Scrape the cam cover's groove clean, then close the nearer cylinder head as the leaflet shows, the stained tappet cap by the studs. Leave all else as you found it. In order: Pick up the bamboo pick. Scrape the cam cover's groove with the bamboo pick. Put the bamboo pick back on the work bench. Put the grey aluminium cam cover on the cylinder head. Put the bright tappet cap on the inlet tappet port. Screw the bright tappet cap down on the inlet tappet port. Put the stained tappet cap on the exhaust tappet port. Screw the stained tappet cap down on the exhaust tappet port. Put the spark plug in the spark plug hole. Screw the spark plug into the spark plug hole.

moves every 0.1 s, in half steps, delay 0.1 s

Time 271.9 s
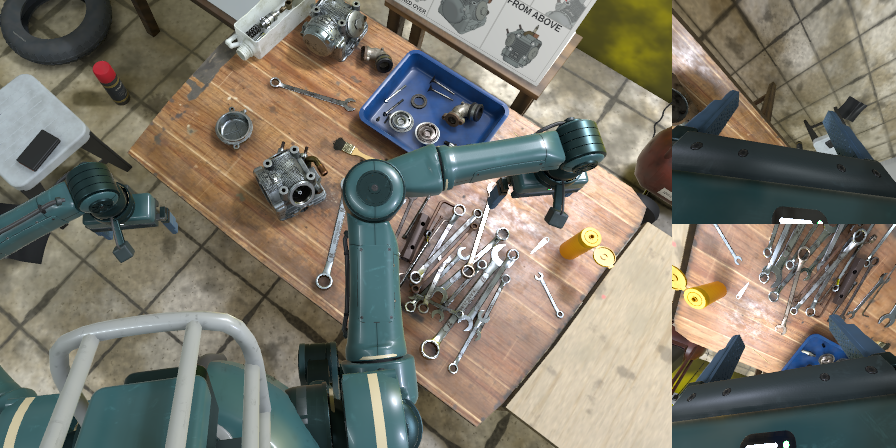C572 R589722333500600500401500489110e516671316 L413735322500600500401500489110e349690282

hold
B499499504
B498495515
B496489529
B494483543
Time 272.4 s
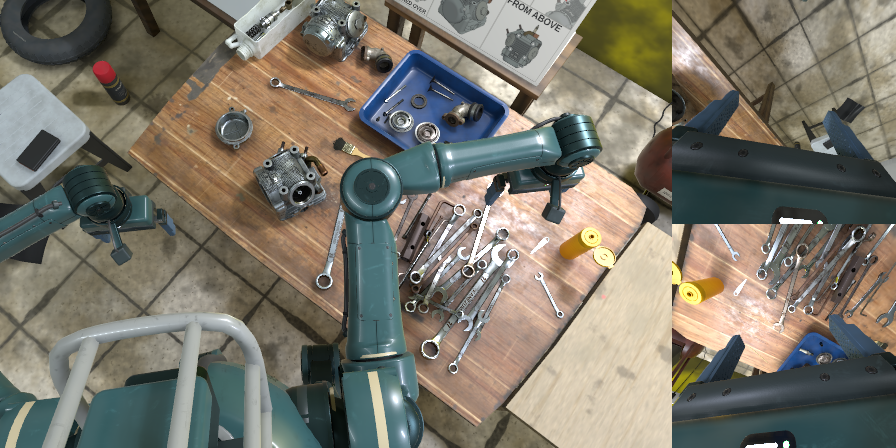C572 R587722336500600500401500486110e515671317 L411735320500600500401500486110e349690280

B492479554
B491476564
B491474571
B491472574
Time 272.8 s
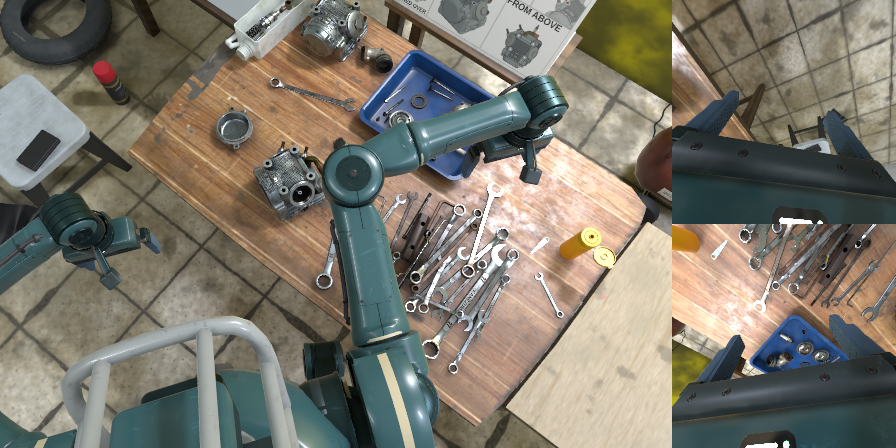C572 R576722353500600500405500470110e508671322 L405735307500600500405500469110e350690260

B491472573
B491473571
B491476565
B492479556
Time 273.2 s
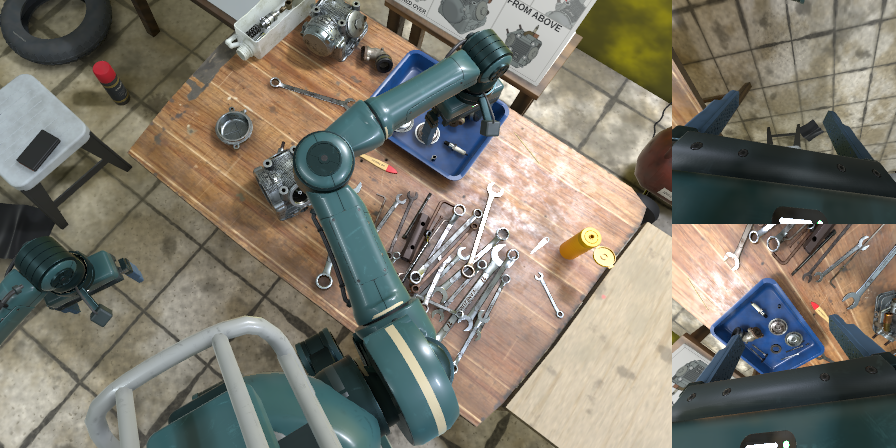C572 R557722372500600500413500450110e498671327 L400735291500600500414500450110e357690232

B494484544
B496488531
B498494517
hold
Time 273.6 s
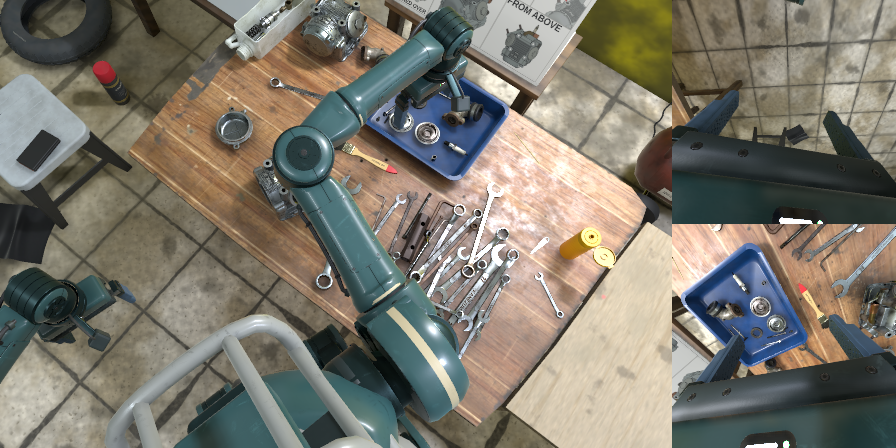C572 R545722381500600500420500440110e491671329 L399735281500600500420501440110e364690215

hold
hold
hold
hold
R505500503501500498500
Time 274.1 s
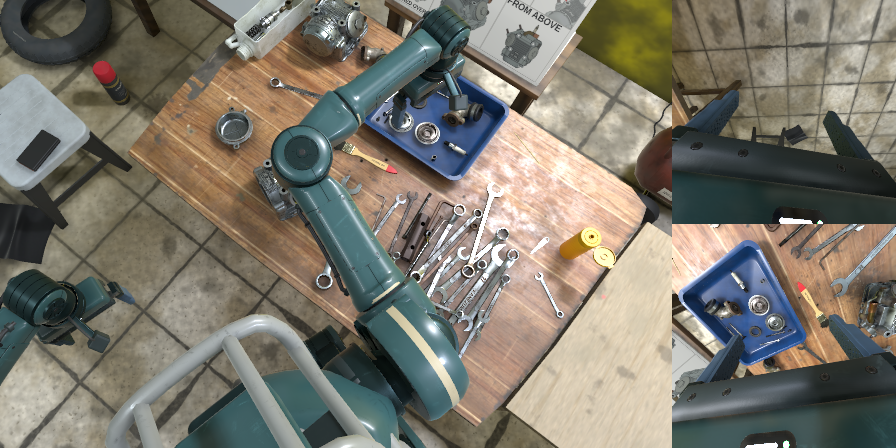C572 R544722381500600500420500440110e490671329 L399735281500600500420500439110e365690214

R520502509503502495500
R541504516507506488500
R564504525510508483500e521528519
R587502533512510475500e528538523
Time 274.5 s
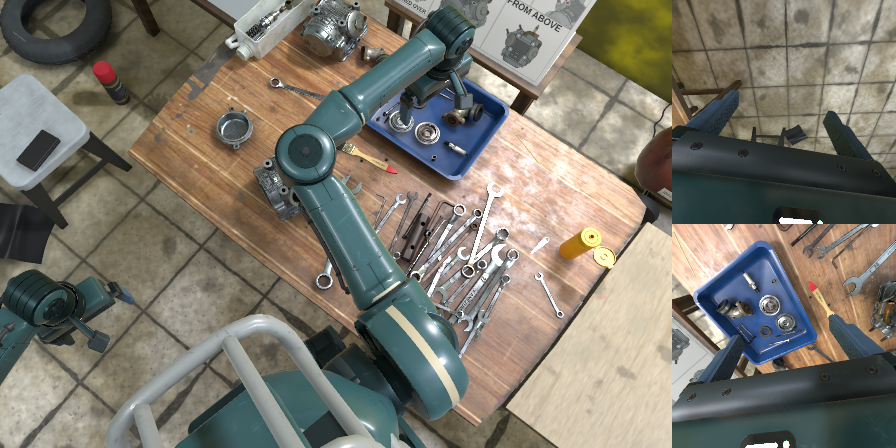C572 R551722383506600503419507442110e492672330 L399735281500600500420500439110e365690214

R609500538516512468500e536546525
R628492542520512461500e546554528
R647478541522512453500e555560529 Le500498500
R660462542521512446500e564566525
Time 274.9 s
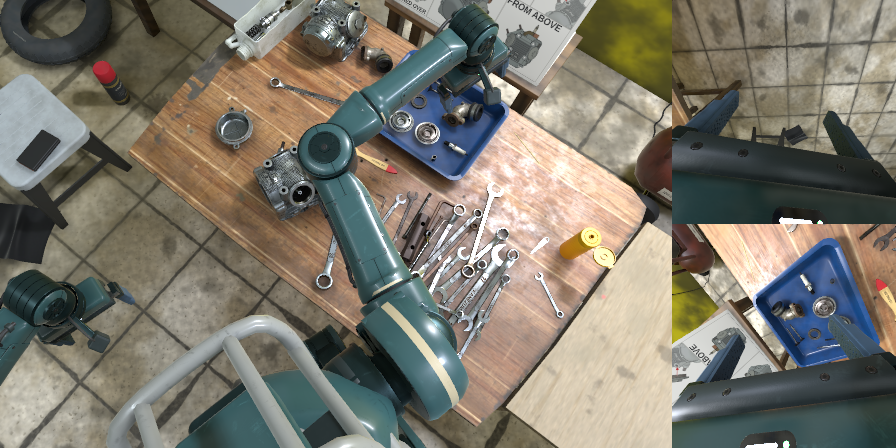C572 R575721392532594513420534452110e500682336 L399735281500600500420501439110e365691214

R668446539523510439500e579570523
R668424539522504432500e587572517
R662402538522500425500e595574507
R647384541520494419500e603568500
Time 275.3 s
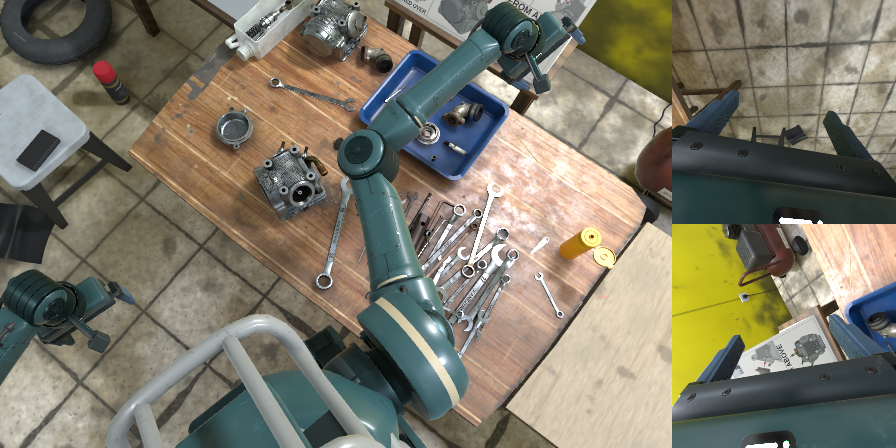C572 R611708400571567523443573464110e517696341 L399735281500600500420500439110e365690214

R622372543516486418500e611564491
R595364551510480416500e617556479
R563364559504472415500e621542472
R534378565499466417500e621528465
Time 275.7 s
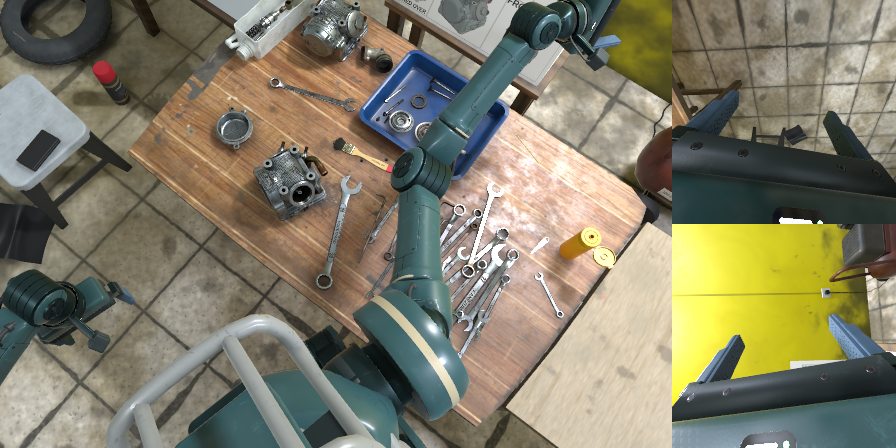C572 R635680410592513536499595469110e540709339 L399735281500600500420500439110e365690214

R508398571490462419500e618514458
R488422574483460424500e613498454
R476450571476458429500e609480453
R470476566469458437500e598466452
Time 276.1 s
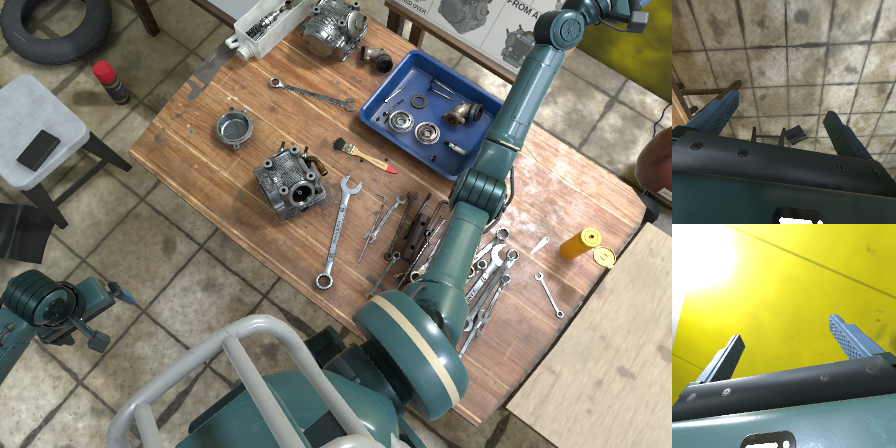C572 R636660424573469561558576469110e565711331 L399735281500600500420500439110e365690214

R472498558463460443500e585452454
R478514547459464450500e573440456
R486524533456468455500
R494526519456472459500
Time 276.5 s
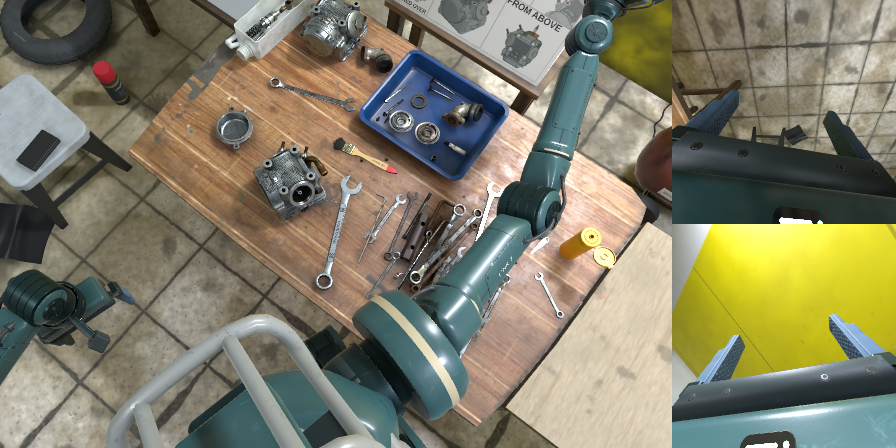C572 R631661435539467586589537474110e583702322 L399735281500600500420500439110e365690214

R502522508458476465500
R507518499459482470500
R508512493464486475500
R509504489466490479500
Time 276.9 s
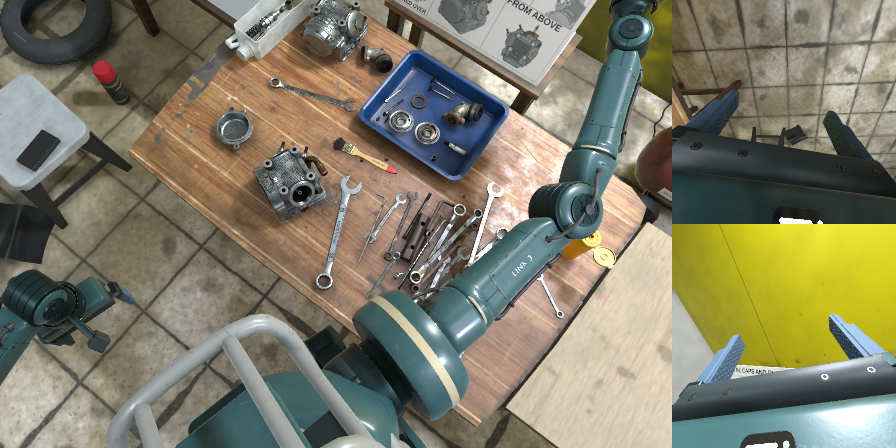C572 R631665437518488597598507482110e591687316 L399735281500600500420500439110e365690214

R509498489470492481500
R507492488475494484500e492446498
R501492489480496487500e495456497
R503490490485498489500e493468496
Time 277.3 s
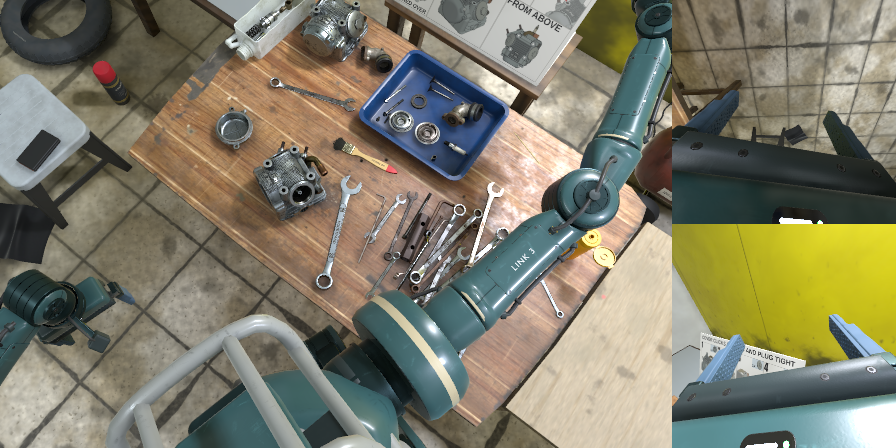C572 R633664434512506599599490488110e591675315 L399735281500600500420500439110e365690214

R502494492490498494500
R500498496493500496500
hold
R500500500500500500500
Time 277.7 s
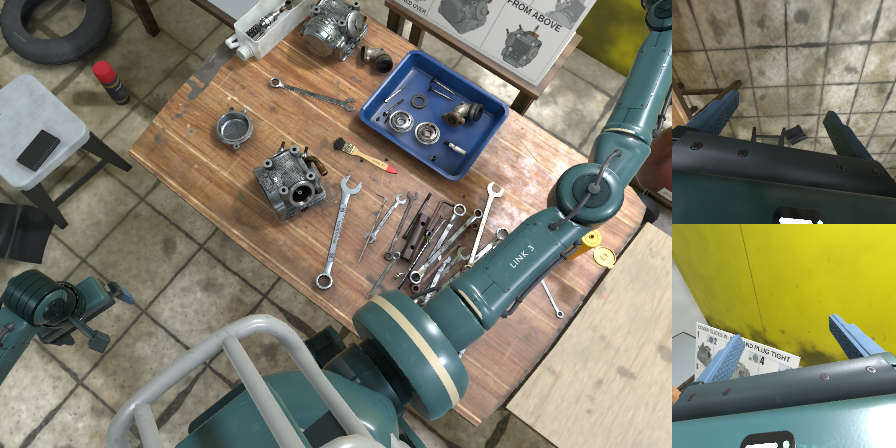C572 R633663433512512599598485490110e590670314 L399735281500600500420500439110e365690214

hold
hold
hold
R498502499
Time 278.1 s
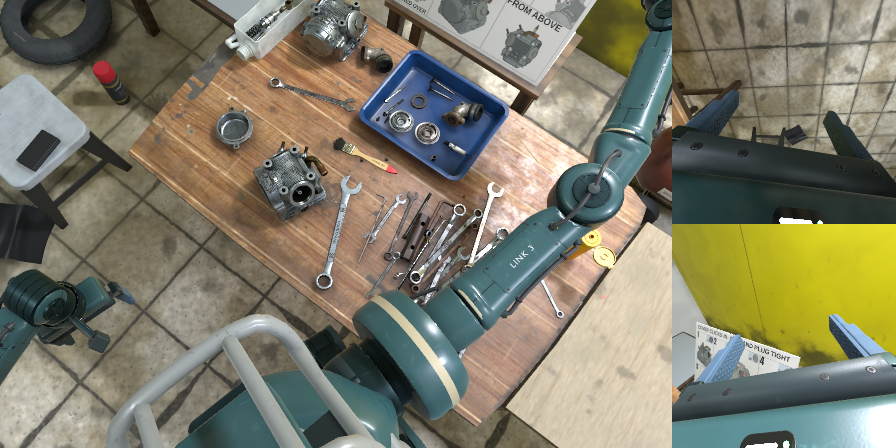C572 R633663433512512599598485490110e590670314 L399735281500600500420500439110e365690214

R498510499496498500500
R500522496492496498500
R501536494488496498500
R500550491483494497500
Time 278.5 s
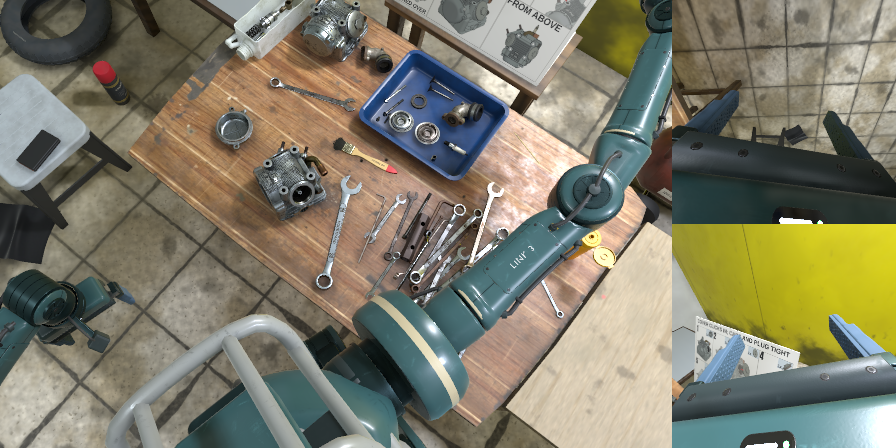C572 R633666432510516598598484492110e590670314 L399735281500600500420500439110e365690214

R499562486480492495500
R496576482475490495500
R494588478471490495500
R491600475465488497500
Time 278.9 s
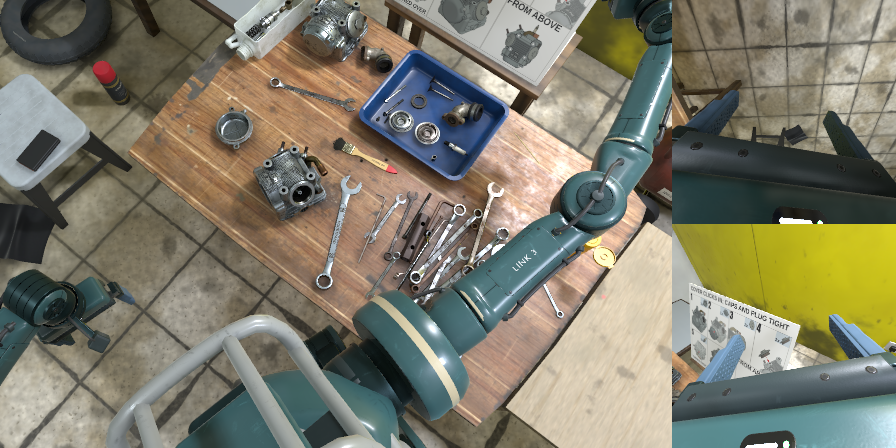C572 R632681429505531595598480501110e592673312 L399735281500600500420500439110e365690214

R488608468461486496500
R482616462459486495500e509520496
R476618457456486496500e509528491
R472620452454484497500e503526499
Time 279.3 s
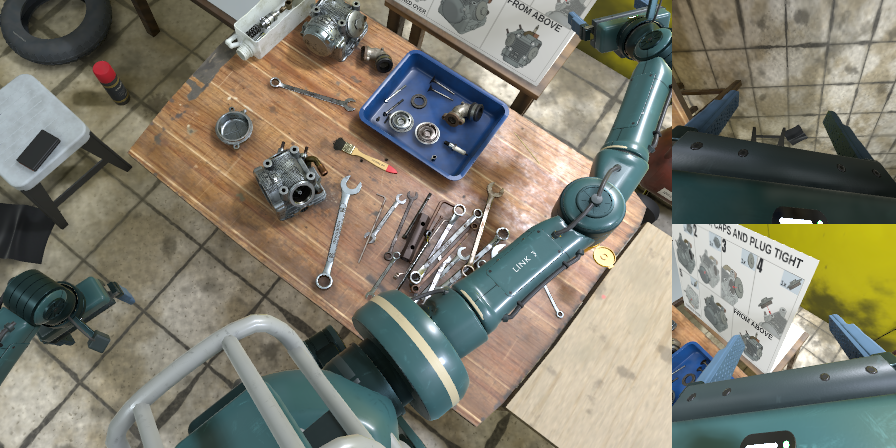C572 R629704422498557582597480517110e594676311 L399735281500600500420500439110e365690214

R472616448453484494500e502520501
R469610441453484494500e503522502
R467598440455484495500e500520504
R470590439453484494500e497518510
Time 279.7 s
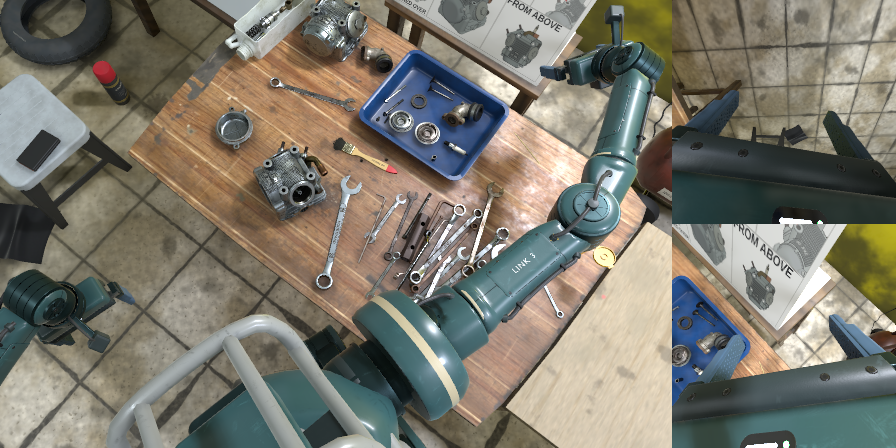C572 R623728410492581558593485534110e594681311 L399735281500600500420500439110e365690214

R472578440456486493500e496516511
R473564446458488493500e491514511
R479552447462488490500e491514511
R481540453466488490500
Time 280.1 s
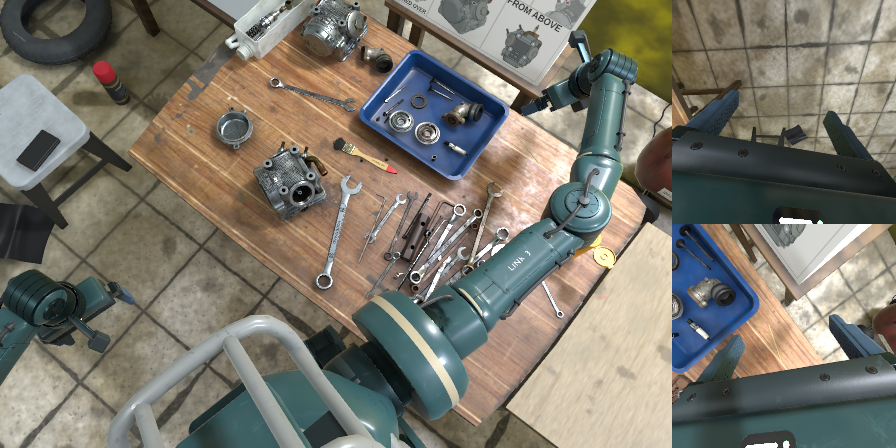C572 R617744398492595529588494546110e593685313 L399735281500600500420500439110e365691214

R487530458470490492500
R490522465474494493500
R493516471479494493500
R495510476483496493500
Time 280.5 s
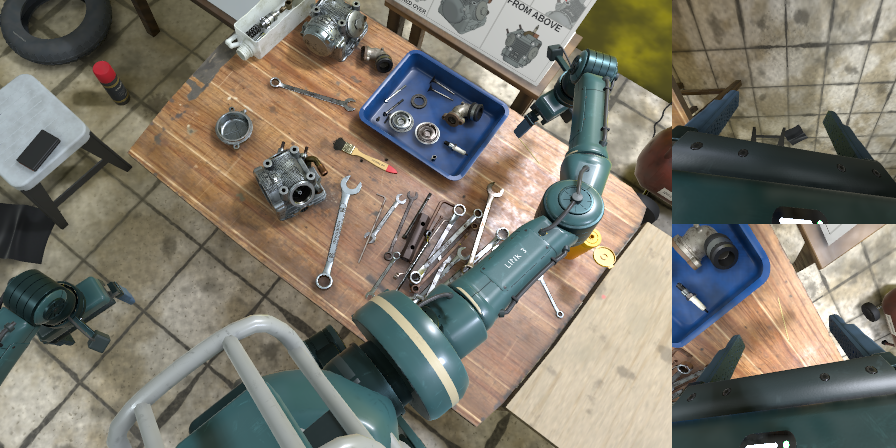C572 R615750390497600508585498553110e592687315 L399735281500600500420500439110e365691214

R497504485489498496500
R498502492493498496500
hold
hold
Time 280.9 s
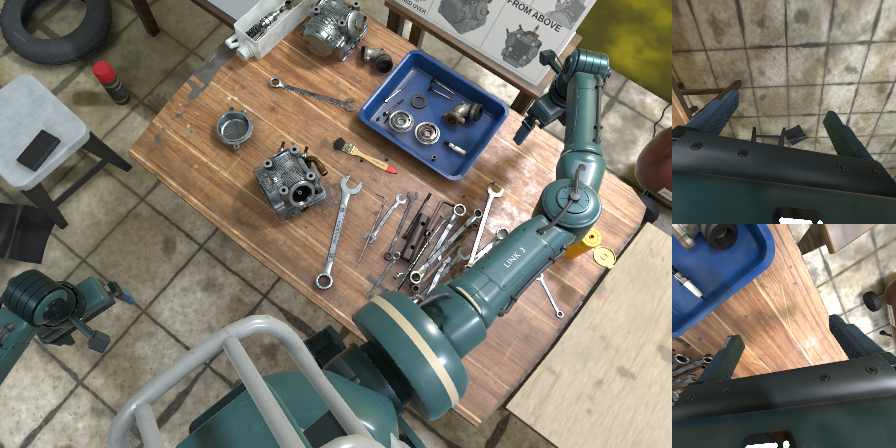C572 R614751387500600500584500555110e591688315 L399735281500600500420500439110e365691214

hold
R502514497499500502460
R505528496499502502460
R506534497500502500460
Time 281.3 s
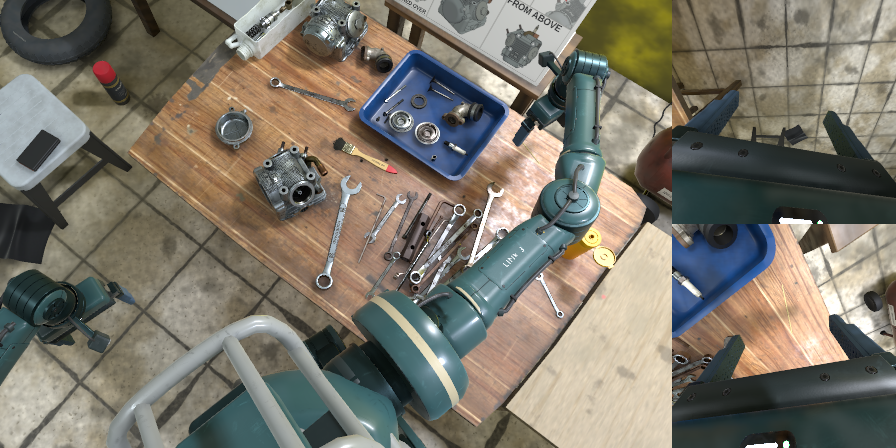C572 R614753386500600500584500555106e591688316 L399735281500600500420500439110e365691214

R506532497500502500460
R506532497500502500460
R506532497500500500460
R506532497500500500460
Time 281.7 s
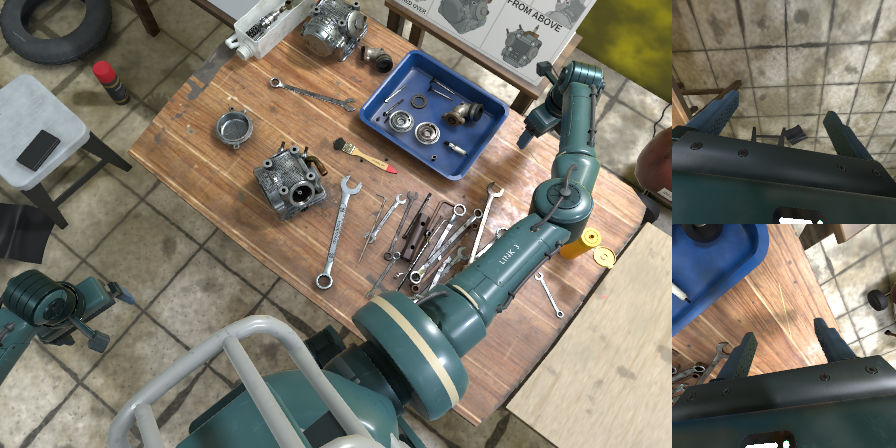C572 R616760385500600500585500553070e590690317 L399735281500600500420500439110e365691214

R505532496500502500460
R504530497500502500460
R503528499
R500528500
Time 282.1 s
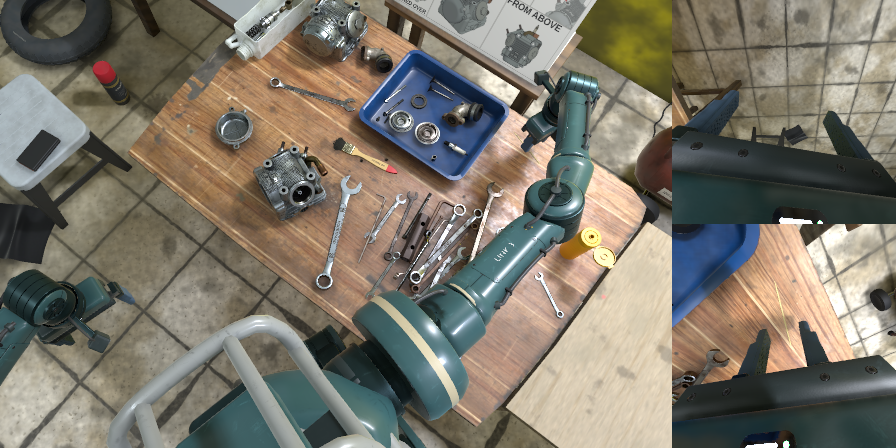C572 R617767385499600500585501553034e589693318 L399735281500600500420500439110e365691214

R501526498
R500516500
hold
hold
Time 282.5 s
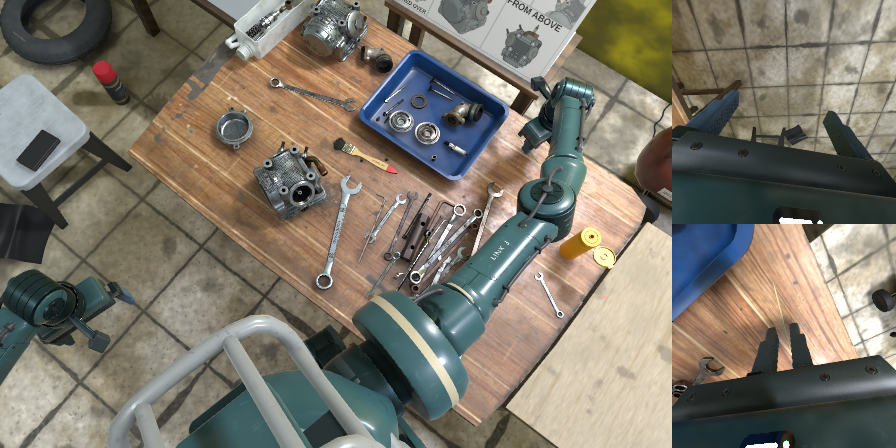C572 R617772385499600500585501553016e587696319 L399735281500600500420500439110e365691214

hold
R500502500
R500506500
R500508500
R500510500
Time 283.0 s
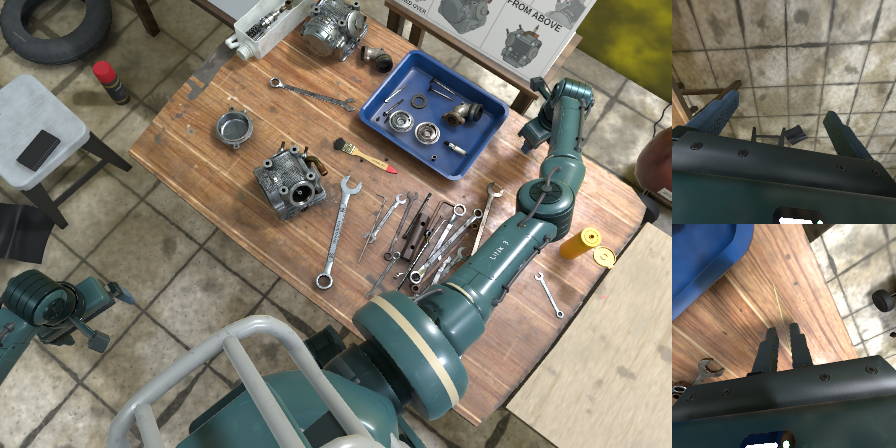C572 R617772385499600500585501553016e587696319 L399735281500600500420500439110e365691214

R500510500
R500510500
R500508500
R500508500
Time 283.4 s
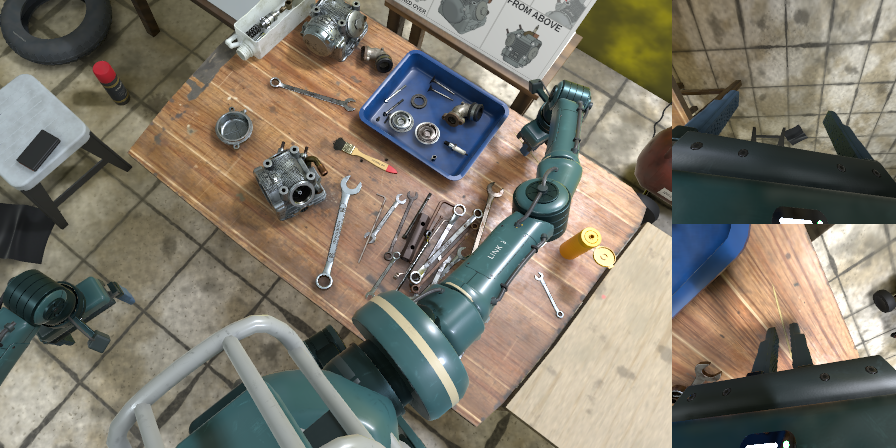C572 R617774385499600500585501553016e586698320 L399735281500600500420500439110e365691214

R500510500
R500500500
hold
hold
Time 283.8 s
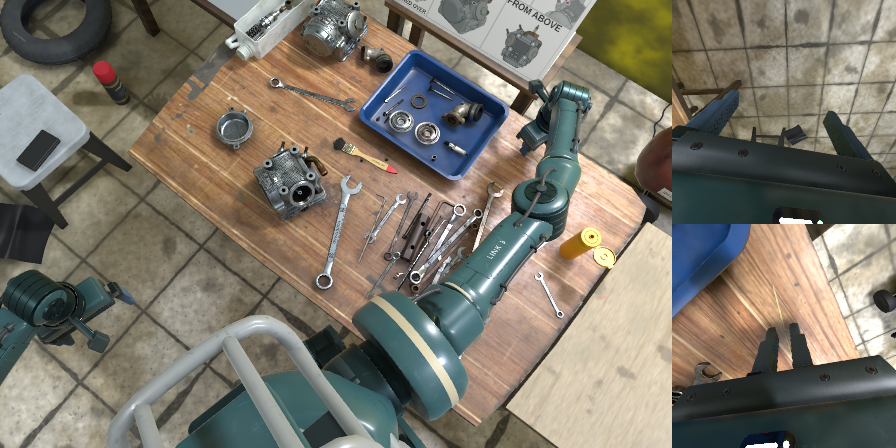C572 R617774385499600500585501553016e586698320 L399735281500600500420500439110e365691214

hold
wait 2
R500500500500500500484
hold
hold
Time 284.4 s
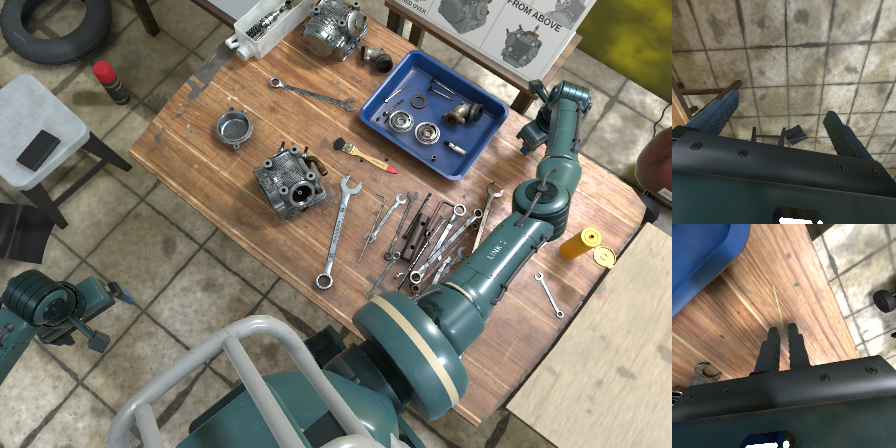C572 R617774385499600500585501553008e586698320 L399735281500600500420500439110e365691214

hold
hold
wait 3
R500456500 L519494524504486489460
R494412499500498500500 L538486547508472477460
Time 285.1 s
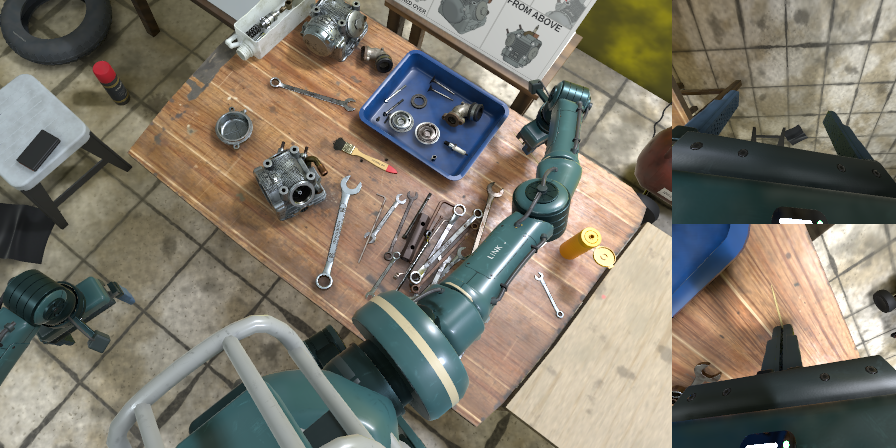C572 R617774385500600500585501553001e586698320 L399735281500600500420500439110e365691214

R469402494501490503500 L547482556508468470460
R436424487499482506500 L546482558506468469460
R412448481498474508500 L546484558506468469460
R400464478498470508500 L547482556504468468460
